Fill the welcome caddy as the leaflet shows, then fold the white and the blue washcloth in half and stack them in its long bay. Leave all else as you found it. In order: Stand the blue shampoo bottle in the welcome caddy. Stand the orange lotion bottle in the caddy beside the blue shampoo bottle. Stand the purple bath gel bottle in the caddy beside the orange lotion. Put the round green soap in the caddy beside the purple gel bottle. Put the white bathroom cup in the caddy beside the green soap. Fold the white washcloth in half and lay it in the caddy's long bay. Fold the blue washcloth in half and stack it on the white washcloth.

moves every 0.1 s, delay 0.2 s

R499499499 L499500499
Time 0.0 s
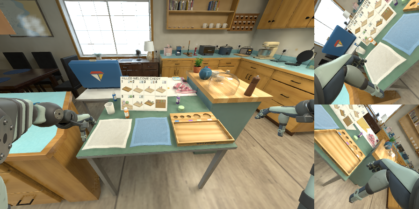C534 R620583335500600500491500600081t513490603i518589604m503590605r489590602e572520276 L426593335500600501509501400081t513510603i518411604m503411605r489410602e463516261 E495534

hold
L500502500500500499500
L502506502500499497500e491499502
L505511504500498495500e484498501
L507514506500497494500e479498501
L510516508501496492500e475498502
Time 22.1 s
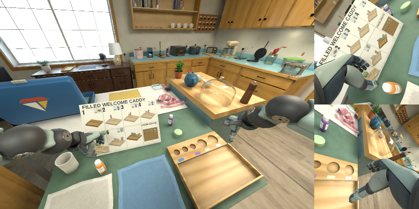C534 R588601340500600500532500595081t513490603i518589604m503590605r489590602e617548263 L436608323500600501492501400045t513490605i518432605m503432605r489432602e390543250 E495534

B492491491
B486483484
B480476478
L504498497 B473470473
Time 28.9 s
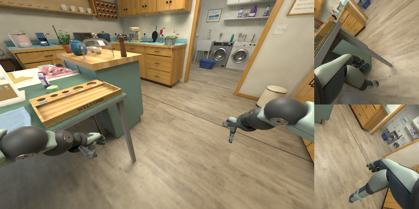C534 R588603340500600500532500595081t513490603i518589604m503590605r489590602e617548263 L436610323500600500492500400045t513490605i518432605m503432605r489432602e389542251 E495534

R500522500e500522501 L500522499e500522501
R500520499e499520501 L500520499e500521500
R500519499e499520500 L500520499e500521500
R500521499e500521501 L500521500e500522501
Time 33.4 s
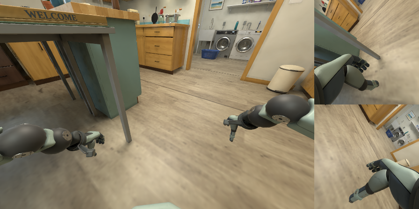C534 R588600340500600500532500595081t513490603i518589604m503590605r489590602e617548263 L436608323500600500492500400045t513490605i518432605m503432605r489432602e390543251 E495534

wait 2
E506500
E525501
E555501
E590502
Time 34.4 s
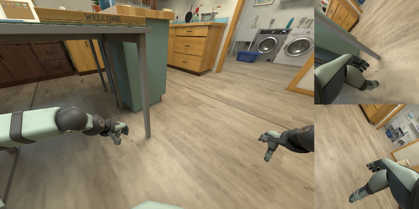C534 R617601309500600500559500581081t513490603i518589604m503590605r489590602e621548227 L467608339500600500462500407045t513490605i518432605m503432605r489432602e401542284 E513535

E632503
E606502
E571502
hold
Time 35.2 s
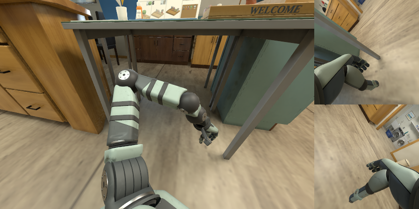C535 R636600196500600500600500508081t513490603i518589604m503590605r489590602e577547139 L561608329500600500405500468045t513490605i518432605m503432605r489432602e476542343 E562536

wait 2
L500501501
L500504503499498500500
L500509508497496501500
L501516514495494502500e502505503
L500523520493491502500e503506503
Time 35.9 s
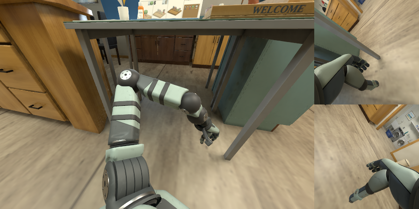C535 R636600195500600500600500508081t513490603i518589604m503590605r489590602e576547139 L562609329500600500405500468045t513490605i518432605m503432605r489432602e477542343 E562536

L498530527492488502500e504508504
L495537534492485503500e503510506
L489545542492483504500e504512507
L481551549494481504500e502515508
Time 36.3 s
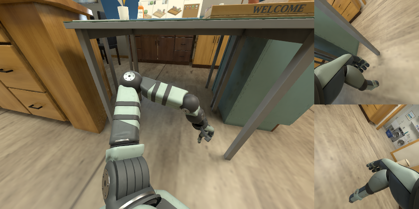C535 R636600195500600500600500508081t513490603i518589604m503590605r489590602e576547139 L562618337498599490410494457045t513490605i518432605m503432605r489432602e478545345 E562536

L471556555496479505500e502515508
L460559560498478506500e503516507
L447560564501477507500e502516507
L433558565504478508500e500518507
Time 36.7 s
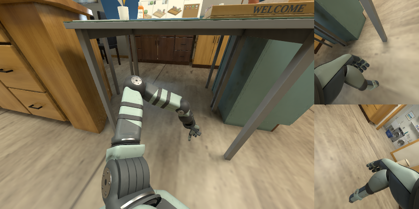C535 R636600195500600500600500508081t513490603i518589604m503590605r489590602e576547139 L554638356496598480425483436045t513490605i518432605m503432605r489432602e479551348 E562536

L419553565507479509500e499516506
L410544563509482511500e498515505
L403533560511484512500e497516505
L401521554512487512500e496514504
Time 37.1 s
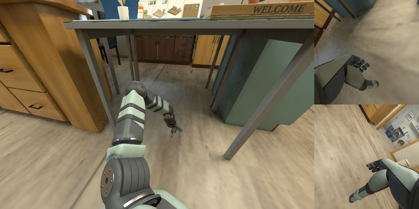C535 R636600195500600500600500508081t513490603i518589604m503590605r489590602e576547139 L528663383491598481451479415045t513490605i518432605m503432605r489432602e479557351 E562536

L402510548513490513500e497512503
L408500542512494513500e497510502
L416492536511496513500e496508501
L427486529510498512500e496508502
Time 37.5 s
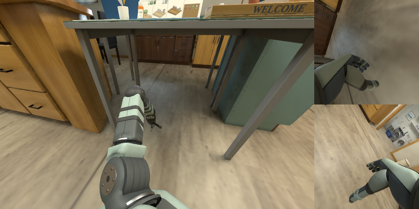C535 R636600195500600500600500508081t513490603i518589604m503590605r489590602e576547139 L487673406477597493472487405045t513490605i518432605m503432605r489432602e477563352 E562536

L440484523509499510500e497506501
R500500499 L453484518507500509500e498505501
L465486514506501507500e499505501
L478489509504501505500
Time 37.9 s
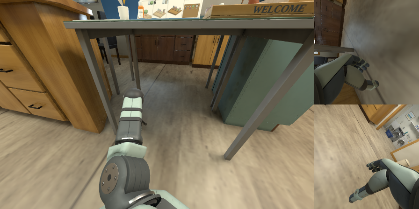C535 R636600195500600500600500508081t513490603i518589604m503590605r489590602e576547139 L456669420461592505477496403045t513490605i518432605m503432605r489432602e475566353 E562536

L489494503
L497497501
L500499500
hold
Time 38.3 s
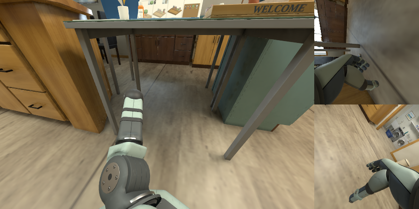C535 R636600195500600500600500508081t513490603i518589604m503590605r489590602e576547139 L445664424454588511477500403045t513490605i518432605m503432605r489432602e475567353 E562536

hold
hold
hold
L501499500
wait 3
B501502500
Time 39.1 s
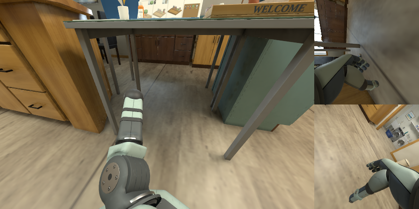C535 R636600195500600500600500508081t513490603i518589604m503590605r489590602e576547139 L445664424454588511477500403045t513490605i518432605m503432605r489432602e475567353 E562536

B502508500
L500499500 B504517500
B507527500
B510536500
B512545500
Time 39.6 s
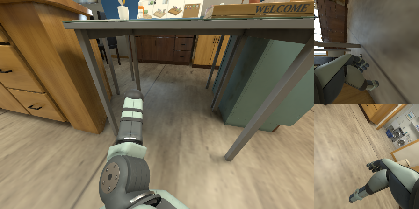C535 R636600195500600500600500508081t513490603i518589604m503590605r489590602e576547139 L445664424454588511477500403045t513490605i518432605m503432605r489432602e475567353 E562536

B513552500
B515558499
B517563499
B518567500
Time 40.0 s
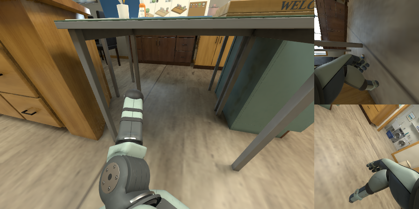C535 R636600195500600500600500508081t513490603i518589604m503590605r489590602e576547139 L445664424454588511477500403045t513490605i518432605m503432605r489432602e475567353 E562536

B518569500
B518569500
B518568499
B517567500
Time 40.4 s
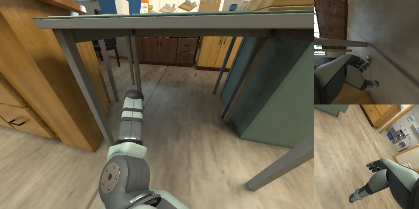C535 R636600195500600500600500508081t513490603i518589604m503590605r489590602e576547139 L445664424454588511477500403045t513490605i518432605m503432605r489432602e475567353 E562536

B516564500
B515558500
B514552499
B512545499
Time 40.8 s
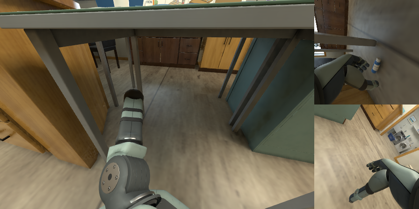C535 R636600195500600500600500508081t513490603i518589604m503590605r489590602e576547138 L445665424454588511477500403045t513490605i518432605m503432605r489432602e475567353 E562536

B510537500
B507528500
B505518500
B502509500
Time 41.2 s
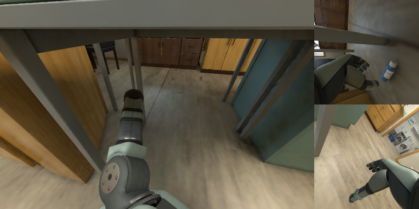C535 R636600195500600500600500508081t513490603i518589604m503590605r489590602e576547138 L445665424454588511477500403045t513490605i518432605m503432605r489432602e475567353 E562536

hold
hold
hold
hold
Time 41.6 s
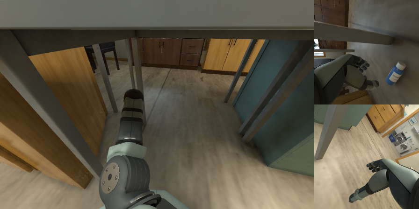C535 R636600195500600500600500508081t513490603i518589604m503590605r489590602e576547138 L445664424454588511477500403045t513490605i518432605m503432605r489432602e475567353 E562536

hold
hold
L499512499500501500500i500499500m500499500
L498526497
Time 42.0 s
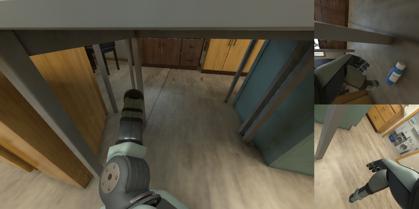C535 R636600195500600500600500508081t513490603i518589604m503590605r489590602e576547139 L445664424454588511477500403045t513490605i518432605m503432605r489432602e475567353 E562536

L496535496500501500500
L496534497501502500500
L496528497
L497519498
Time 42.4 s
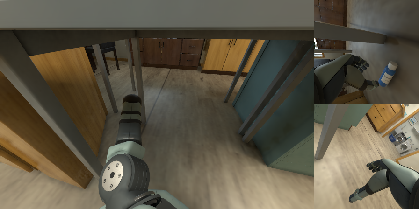C535 R636600195500600500600500508081t513490603i518589604m503590605r489590602e576547139 L445675423454588511475500403046t513490605i518432605m503431605r489432602e472574354 E562536

L499510499500501500500
hold
hold
hold
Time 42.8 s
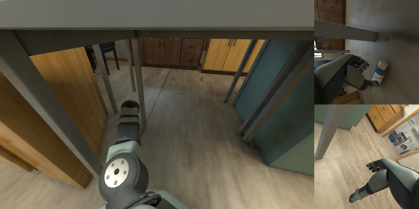C535 R636600195500600500600500508081t513490603i518589604m503590605r489590602e576547139 L444683422454588512474500404046t513490605i518432605m503431605r489432602e469582354 E562536

L501508500
L500516500
L498519499500499500500
L500514500501499499500
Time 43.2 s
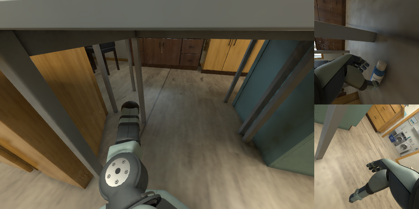C535 R636600195500600500600500508081t513490603i518589604m503590605r489590602e576547139 L444685422455588512474500404046t513490605i518432605m503431605r489432602e469584354 E562536

L501508500
hold
L500499500
Lt500498500i500502500m500502500r500502500
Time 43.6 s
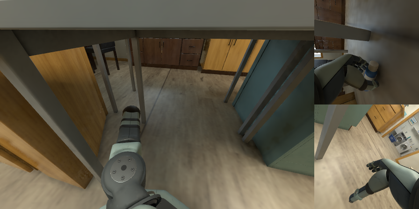C535 R636600195500600500600500508081t513490603i518589604m503590605r489590602e576547139 L444691422455588512475500403046t513490605i518432605m503431605r489432602e469591353 E562536

Lt500495500i500505500m500505500r500505500
Lt500492500i500509500m500508500r500509500
Lt500489500i500511500m500510500r500510500
Lt500488500i500511500m500511500r500511500
Lt500498499i500501500m501500500r500504500
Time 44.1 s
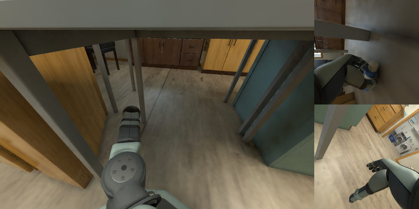C535 R636600195500600500600500508081t513490603i518589604m503590605r489590602e576547139 L444691422455588512474500403035t513485605i518438605m503437605r489438602e469591353 E562536

Lt501488497i500505499m500501499
Lt502478493i500510497m500503498
Lt502474491i499514495m500506497
Lt502477492m500507497
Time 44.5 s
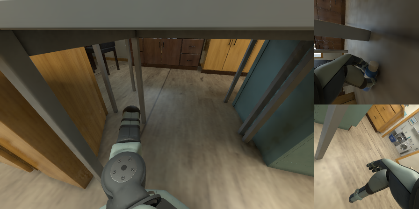C535 R636600195500600500600500508081t513490603i518589604m503590605r489590602e576547139 L444691422455588512474500403029t513481605i518440606m503440605r489444602e469591353 E562536

Lt502475491i499518494m500510497r501505498
Lt502476492i500518495
hold
L500497500m501509498r500502500
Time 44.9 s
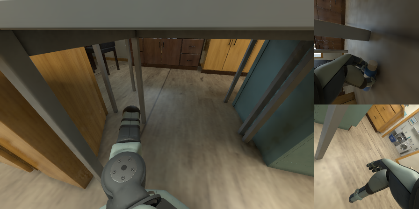C535 R636600195500600500600500508081t513490603i518589604m503590605r489590602e576547139 L444691422455588512474500403026t513479604i517440605m503440605r490445602e469591353 E562536

L501486500
L501475500
L501467499
L500464499
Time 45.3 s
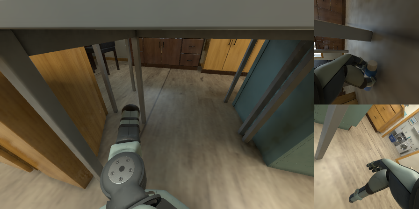C535 R636600195500600500600500508081t513490603i518589604m503590605r489590602e576547138 L444687422455588512474501403026t514479604i518441605m503441605r490446602e469589353 E562536

L501462500500500500500
L500463501
L499470500
L499479500
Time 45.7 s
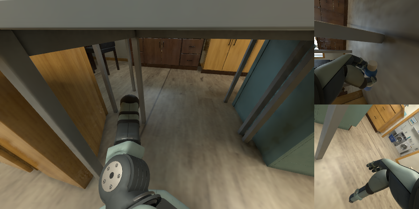C535 R636600195500600500600500508081t513490603i518589604m503590605r489590602e576547139 L444673422455588512474501403026t514479604i518441605m503441605r490446602e470575353 E562536

L500489500
hold
hold
hold
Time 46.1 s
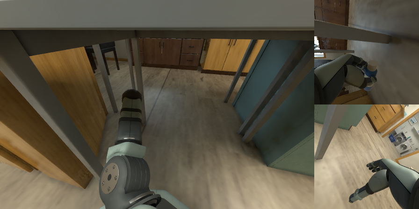C535 R636600195500600500600500508081t513490603i518589604m503590605r489590602e576547139 L444666422455588512474500403026t514479604i518441605m503441605r490446602e473567353 E562536

Lt500475491r500502500 B499498500
B498491500
B496481500
Lr500503499 B494471500
L500497500 B491462500
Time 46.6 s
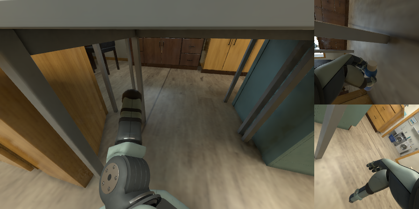C536 R636600195500600500600500508081t513490603i518589604m503590605r489590602e576547139 L444666422455588512474500403026t513479604i518441605m503441605r490446602e473567353 E562536

B489454501
B487447501
B486441501
B485436500
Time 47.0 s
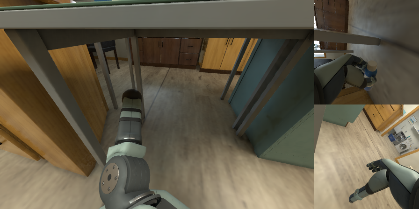C535 R636600195500600500600500508081t513490603i518589604m503590605r489590602e576547141 L444666422455588512474500403026t513479604i518441605m503441605r489446602e473567355 E562536

B484432501
B484431501
B484431501
B484431500
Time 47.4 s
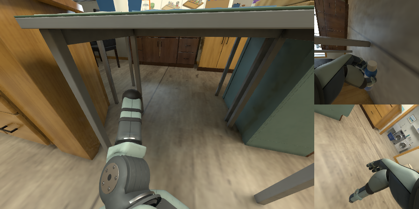C535 R636600195500600500600500508081t513490603i518589604m503590605r489590602e575547142 L444666422455588512474500403026t513479604i518441605m503441605r489446602e472567356 E562536

B484433500
B485438501
Lm501510496 B487443501
B488450501
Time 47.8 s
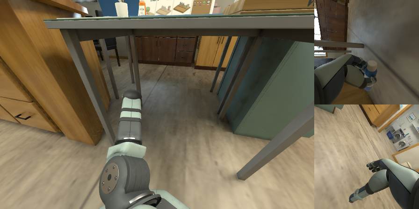C535 R636600195500600500600500508081t513490603i518589604m503590605r489590602e575547142 L444666422455588512474500403026t513479604i518441605m503441605r489446602e472567356 E562536

B490458500
B492466500
B495475500
B497485500
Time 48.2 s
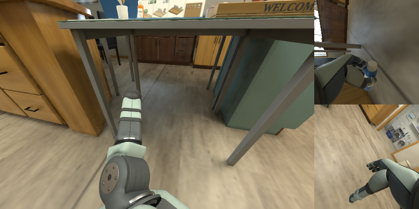C535 R636600195500600500600500508081t513490603i518589604m503590605r489590602e576547141 L444665422455588512474500403026t513480604i518441605m504441605r489446602e473567355 E562536

hold
hold
hold
hold
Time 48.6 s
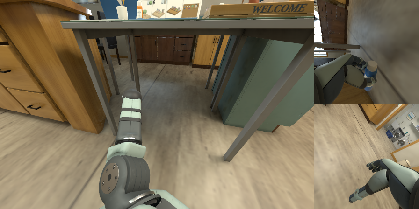C535 R636600195500600500600500508081t513490603i518589604m503590605r489590602e576547139 L444665422455588512474500403026t513480604i518441605m504441605r489446602e473567353 E562536

hold
hold
L505500499
L514502498500502498500
L527504496499504497500e502496499
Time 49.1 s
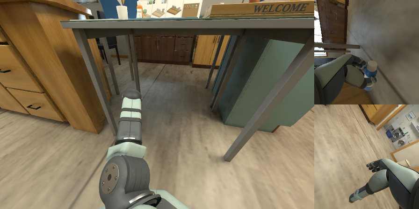C535 R636600195500600500600500508081t513490603i518589604m503590605r489590602e576547139 L444666422455588512474500403026t513480604i518441605m504441605r489446602e473567353 E562536

L542505493498506495500e501494499
L559505489498509493500e502492499
L576503484497513491500e502489498
L593500477495518489500e499488497
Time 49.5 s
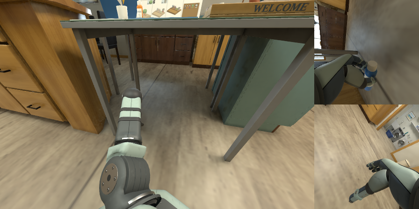C535 R636600195500600500600500508081t513490603i518589604m503590605r489590602e576547139 L458668420461591513468500405026t513480604i518441605m504441605r489446602e474566353 E562536

L606492469492523487500e494488496
L611483461490527486500e489490496
L608474456489530486500t502474491e487493496
L594469454489529488500e490498498
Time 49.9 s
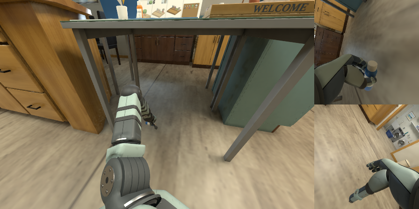C535 R636600195500600500600500508081t513490603i518589604m503590605r489590602e576547139 L498667410480597514443500418026t513480604i518442605m504441605r489446602e474561351 E562536

L581467454489527490500e495500499
L570467454488524492500e502501501
L563467453488521493500e510499501
L561466450487518494500e518496501
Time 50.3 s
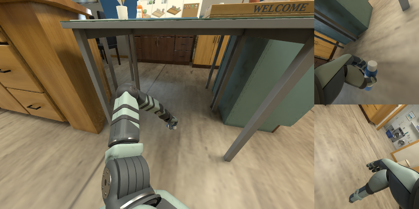C535 R636600195500600500600500508081t513490603i518589604m503590605r489590602e576547139 L536654391499600504415501447026t513480604i518441605m504441605r489446602e470559350 E562536

L560466444487516495500e525494500
L562464435486513495500e530492499
L562465425485509495500e535490496
L560465414485505496500e538489494
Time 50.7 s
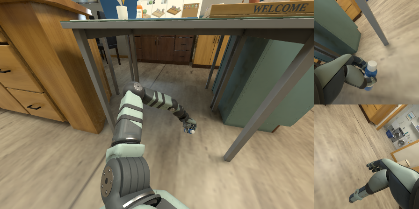C535 R636600195500600500600500508081t513490603i518589604m503590605r489590602e576547139 L562640368505599485405500470026t513480604i518441605m504441605r489446602e476557350 E562536

L556467404485502496500e540489491
L547467400485499496500e539488488
L536469401486498496500e537488486
L525470406487498496500e534488484
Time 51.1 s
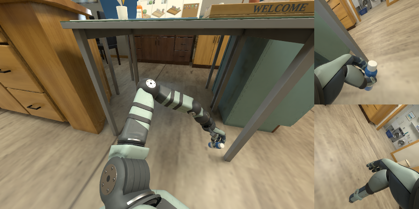C535 R636600195500600500600500508081t513490603i518589604m503590605r489590602e576547139 L586627330509593464403500477026t513480604i518441605m504441605r489446602e492553348 E562536

L516473413489499497500e531488483
L508475422491500497500e527489482
L502477433492501497500e522490483
L498480444493501498500e518491484
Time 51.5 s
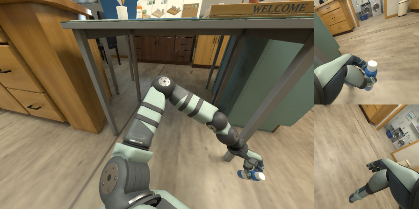C535 R636600195500600500600500508081t513490603i518589604m503590605r489590602e576547139 L596615292513585449403500475026t513480604i518441605m504441605r489446602e506547342 E562536

L497483456495501499500e514492486
L496488469496501499500
L497492481
L498496492
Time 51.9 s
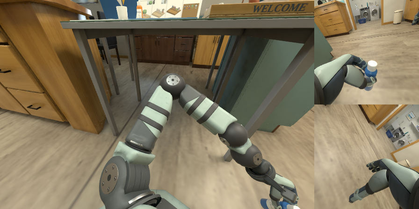C535 R636600195500600500600500508081t513490603i518589604m503590605r489590602e576547139 L595607270514580442403500477026t513480604i518442605m504441605r489446602e514543335 E562536

hold
hold
hold
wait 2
L499499501
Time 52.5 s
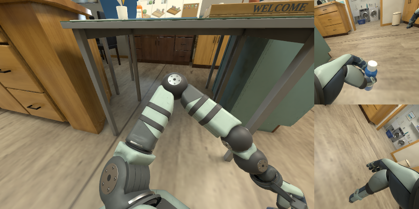C535 R636600195500600500600500508081t513490603i518589604m503590605r489590602e576547139 L594606266514579440403500477026t513480604i518442605m504441605r489446602e515542333 E562536

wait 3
R499498500
R499495500e501496500 L500496500e501498501
R500492500e501492500 L500492500e501494501
R500489500e501488501 L499488501e500489501
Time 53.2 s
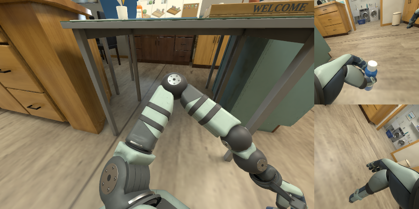C535 R636600195500600500600500508081t513490603i518589604m503590605r489590602e576547139 L594606266514579440403500477026t513480604i518442605m504441605r489446602e515542333 E562536

R499486500e501486501 L499486501e500486500
R499481500e500482501 L499482500e500483500
R499479500e500480501 L500479500e500481500
R500476500e500478501 L500476500e499479500
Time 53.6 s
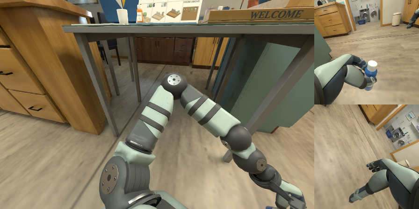C535 R636600195500600500600500508081t513490603i518589604m503590605r489590602e576547139 L594606266514579440403500477026t513480604i518442605m504441605r489446602e515542333 E562536

R500473501e500477501 L500473500e498477499
R499476501e500478501 L499476500e499478500
R499478500e500478501 L499478500e500479500
R499480500e501479500 L499480500e501480501
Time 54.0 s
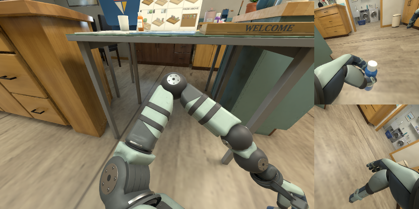C535 R636599195500600500600500508081t513490603i518589604m503590605r489590602e576546139 L594605266514579440403500477026t513480604i518442605m504441605r489446602e515541333 E562536

R499477500e501478500 L499478500e500479500
R499477500e501478500 L499477500e500478500
R499477500e500478501 L499477501e500478500
R499477500e501478501 L500477501e500479500
